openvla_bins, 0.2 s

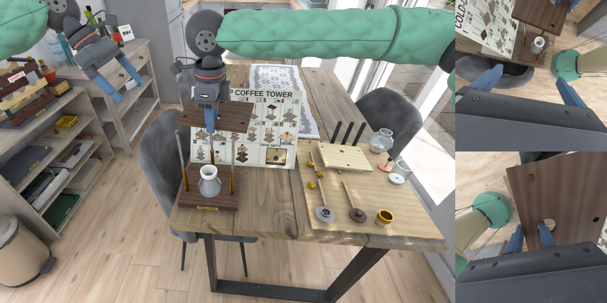R -40 -72 579, 0 76 65, 17 -64 75, 31. L -266 -173 602, 53 67 52, -10 65 -75, 110. Base. Camera 647, 0 -75 -66

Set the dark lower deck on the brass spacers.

115 133 130 129 118 119 0 128 128 128 128 128 128 255 128 128 128
